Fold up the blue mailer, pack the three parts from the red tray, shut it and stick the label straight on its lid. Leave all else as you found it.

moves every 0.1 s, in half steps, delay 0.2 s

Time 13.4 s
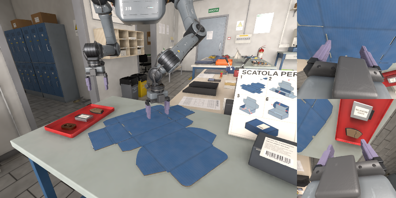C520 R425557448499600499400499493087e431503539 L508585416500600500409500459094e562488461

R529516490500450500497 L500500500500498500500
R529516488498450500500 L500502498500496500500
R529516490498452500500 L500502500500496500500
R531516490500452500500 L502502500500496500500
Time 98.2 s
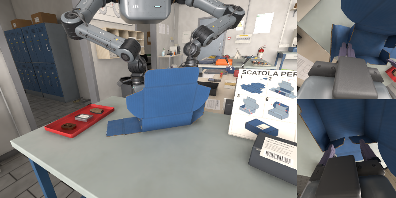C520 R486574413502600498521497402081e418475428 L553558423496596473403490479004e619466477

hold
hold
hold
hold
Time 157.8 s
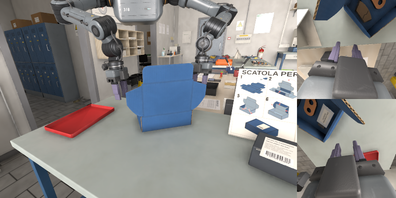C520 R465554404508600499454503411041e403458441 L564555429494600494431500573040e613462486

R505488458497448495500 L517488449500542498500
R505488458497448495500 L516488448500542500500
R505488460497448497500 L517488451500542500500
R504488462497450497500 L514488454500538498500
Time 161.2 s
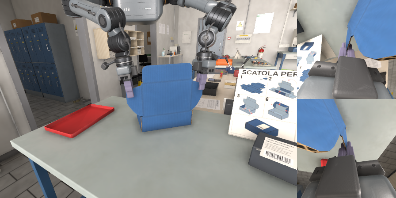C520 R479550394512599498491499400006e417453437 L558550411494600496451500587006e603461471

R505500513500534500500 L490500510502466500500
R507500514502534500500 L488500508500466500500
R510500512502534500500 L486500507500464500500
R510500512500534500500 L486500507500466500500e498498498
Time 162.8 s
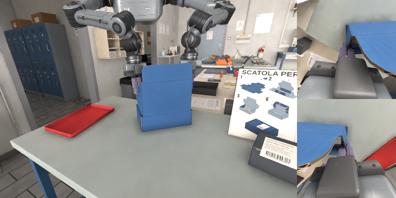C520 R485550404506599487409500458006e417463441 L547550418500600492400500501006e601462469

R515502507498532498500 L486502499498468500500
R512502509498530500500 L487502501496470499500
R507508514488518497500 L490508510486480499500
R500514518479506495500 L494516517478494497500
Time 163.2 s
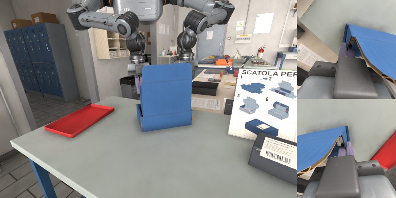C520 R488550405503599485402500482006e420465443 L543550418503600490403500476006e598463467

R497518524475500492500 L495518521475500494500
R495518523475500492500e456514515 L495520521475500494500
R495518521477500495500 L493518521475500494500
R495518521477498495500 L493518521475502494500
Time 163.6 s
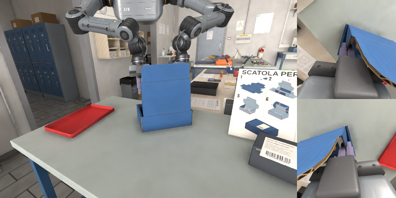C520 R489553409505595470400502491006e414469446 L542553421506597476406498467006e601466472

R495520521477498495500 L494520519474502496500
R498522520475498494500 L494522519473502494500
R498522518475498494500 L494522519475502494500
R498522518479498495500 L492522519477502495500
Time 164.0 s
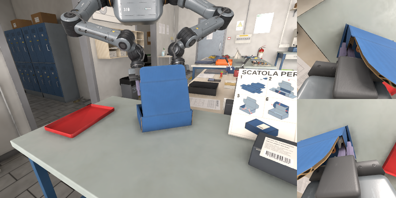C520 R488556413509587451401504490006e406471448 L541557425510590457405495468006e605467479

R498520518479498495500 L494520517477504495500
R497522516478496497500 L497522516477504493500
R497524512478494499500 L500522510475504490500
R496520507482496500500 L501520504479504491500e422502434
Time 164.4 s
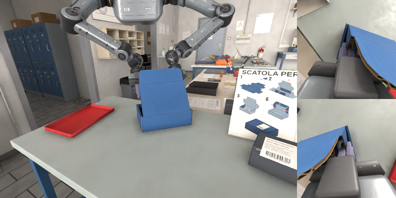C520 R487561417512575435401506489006e407467445 L540562429514579441405494470006e604463473

R497516505486496499500 L500516500483504494500e443522471
R499516506488498499500 L498514502485504495500e461550508
R501516506488498499500e531512507 L502514502485504493500e471566530
R501516506488496499500e508536520 L501514504485502493500e467564530
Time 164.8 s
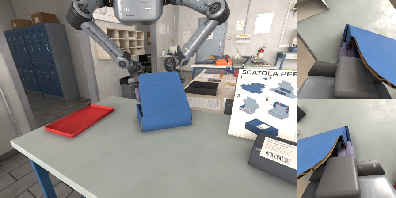C520 R486565418515563424401505485006e420463441 L540566431516568429404494473006e589464460

R504518509490496498500e482568543 L499514506485502495500e462556524
R498514508490498498500e469582559 L497512505487502495500e464546523
R494508507494498501500e476556544 L497506505491502496500e477528513
R493504503498500502500
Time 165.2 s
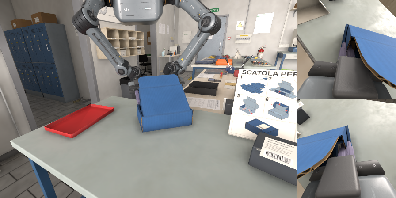C520 R486568419517554418402505483007e423471446 L540569432518559421403495474006e582477466

hold
hold
hold
hold
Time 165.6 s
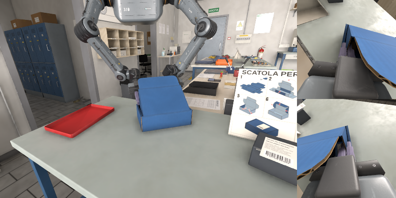C520 R486569420517551416402504482006e420478452 L540570433518556419403496475006e579480468

L499498496
L499498494
hold
hold
hold
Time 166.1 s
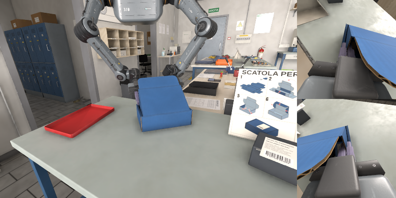C520 R485569420517552416402504482006e420478452 L540570432518556419403496476006e580480468

R500502498500498500514
hold
hold
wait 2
L498500498498500500500
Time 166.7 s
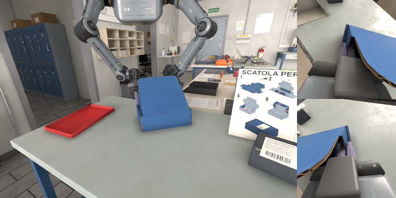C520 R485569420518551416402504482016e420478451 L540570432518556419403496476006e580480468

R498492510e500500500
R494476529499500504500e502502500
R491466541499498506500e498510510
R491466543499498506500e498522520
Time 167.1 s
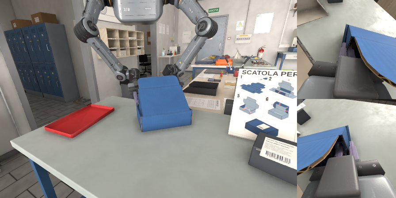C520 R485568421518552416402504482020e420478452 L540569432518557420403496476006e580480468

R493470539507498506496e482518517
R503474531521500507500e451506510
R511474523529500506492e425500514
R518474522534500505500
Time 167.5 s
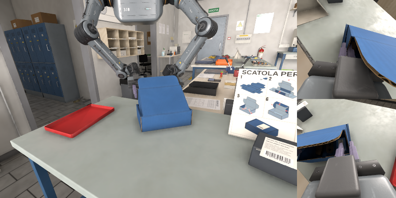C520 R484561430517554418402500480020e417481454 L540570432518556419403496476006e580480468

R517472524534500505497
R517470524533498507500
R519466527527498506500
R526456530518500502500
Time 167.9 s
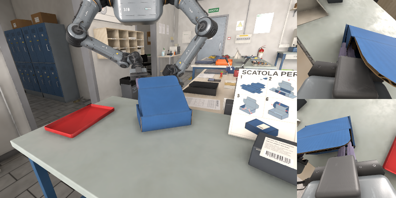C520 R487555435513573433402500481009e401483461 L540569432518557419403496476006e580480468

R537448535510500500491
R543446538508500502500
R548452523508500502500
R555462492508500502500
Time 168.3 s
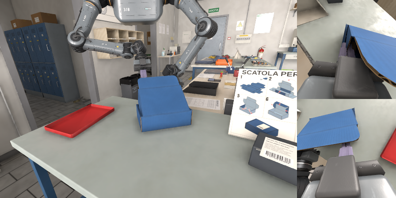C520 R493546442511583446402500480000e399490470 L540569432518556419403496476006e580480468

R546480477508500502500
R525500481
R506508489 L500500498498500500514
hold
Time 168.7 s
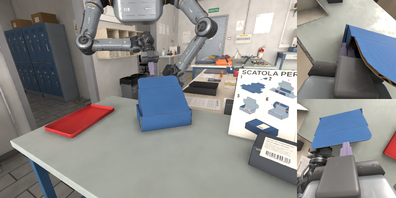C520 R504538443510586451402500480000e410495473 L540569432518556419403496476006e580480468

hold
hold
hold
R500502500 L500500500
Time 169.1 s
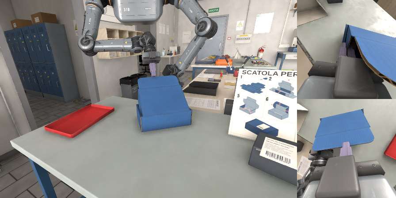C520 R505539442510587451402500480000e411496474 L540569432518556419403496476014e580480468

L500500502e508506512
Le522516531
Le531522546
L500500500e530522552
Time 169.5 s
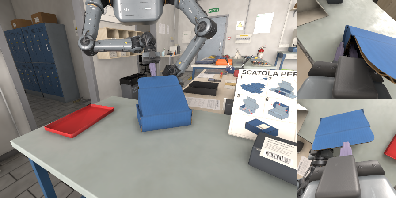C520 R505539442510587451402500480000e411496474 L540569432518556419403496476020e580481469

Le527520555
Le524520557
Le520520556
Le517520555
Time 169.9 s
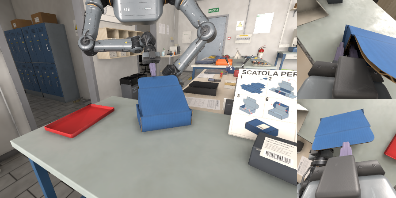C520 R505539442510587451402500480000e411496474 L540569432518556419403496476020e586486480

Le514520556
Le510518557
Le506516557
Le504516558
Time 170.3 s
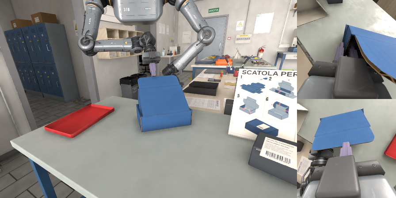C520 R505539442510587451402500480000e411496474 L540569432518556419403496476020e590490492

Le499516559
Le495516558
Le491516557
Le489514559
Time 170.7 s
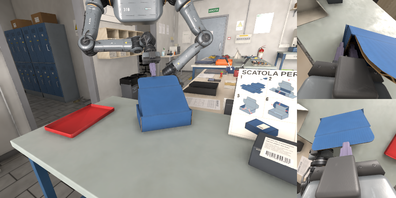C520 R505539442510587451402500480000e411496474 L540569432518556419403496476020e590494505

Le485514558
Le479514557
Le475512558
Le471510559
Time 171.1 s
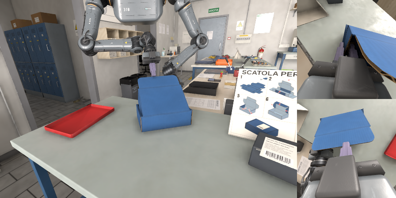C520 R505539442510587451402500480000e411496474 L540569432518556419403496476020e587497517

Le467510558
L499494506e474506552
L499480524500504498500e497496540
L498468538501506494500
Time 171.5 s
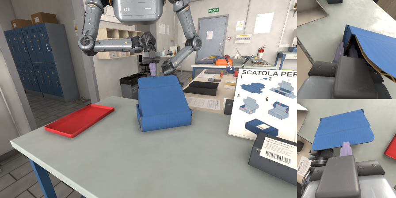C520 R505539442510587451402500480000e411496474 L540569432518556419403496476020e581500530

L497466542501506494500
L507472534506508493497
L538484514519514490500
L562492499530520486500
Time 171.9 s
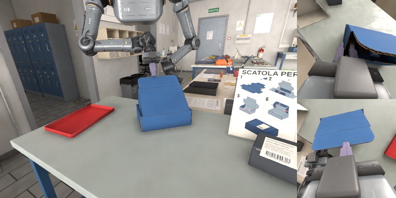C520 R505539442510587451402500480000e411496474 L539564439517556419402499479020e583498538

L571492495534522485500
L570494497534522485491
L570494499534520485500
L561494491532522485500
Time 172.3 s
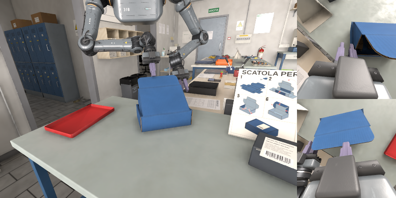C520 R505539442510587451402500480000e411496474 L550561441513569429401511494017e598488536

L537500473527526488500
L513504458525530489497
L506506456525530489500e494512454
L506504456525530489500
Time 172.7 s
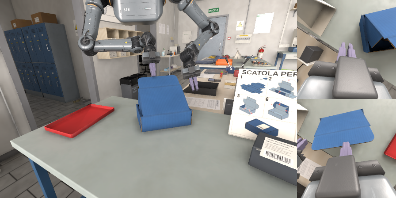C520 R505539442510587451402500480000e411496474 L563560438510582444404522515010e611477530

L506504454525530489500
L506506456525530489495
L506506456523532489500
L498506452523532491500
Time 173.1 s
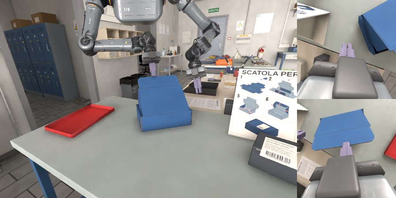C520 R505539442510587451402500480000e411496474 L564561428507591458412525540004e608481519

L481508447518534492500
L464510441512538492500
L458512438510540492500
L461512436512538492500
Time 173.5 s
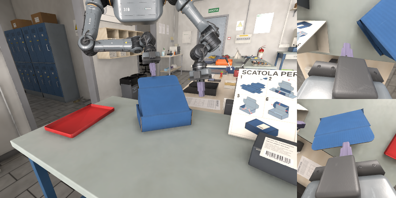C520 R505539442510587451402500480000e411496474 L563562417505596471427523564000e600486503

L461512436512538492500
L460512438510538492500
L462512440510538492500
L452512450506534491500
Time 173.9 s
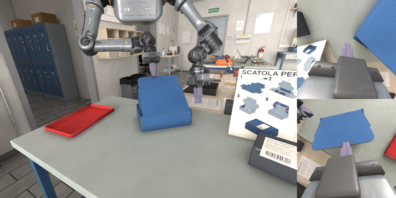C520 R505539442510587451402500480000e411496474 L554565403503598478451521585000e589487484

L428512476497522493500
L407514502491514496500
L401514511489512495500
L407524504487508495500
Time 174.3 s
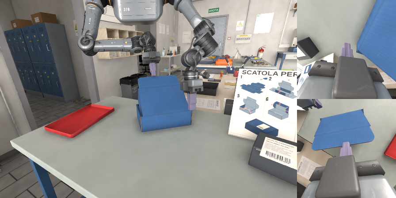C520 R505539441510587451402500480000e411496474 L542568393504598481474519595000e577484471

L426552492482504496500
L452566487482502496500
L479546491
L497522495
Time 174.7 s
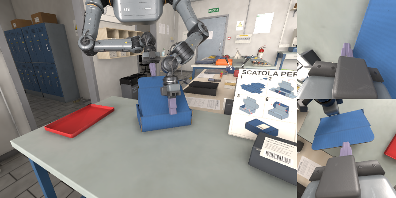C520 R505539442510587451402500480000e411496474 L522575393506595471481530594000e569488471

hold
hold
hold
R508516508498500500500 L502504500
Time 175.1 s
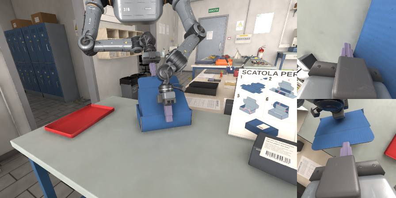C520 R505539442510587451402500480000e411496474 L520581392506594467482533592000e566488470

R515530518496500499500
R514536520490500498500
R507536514484500497500
R501540506482500496500
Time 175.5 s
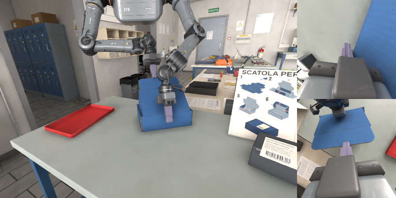C520 R506542444510586450402500480000e412495473 L520582392506594467482533593000e565488470

R500544500482500496500
R500548490482500496500
R502550480484500497500 L498504508500500500500
R505552466
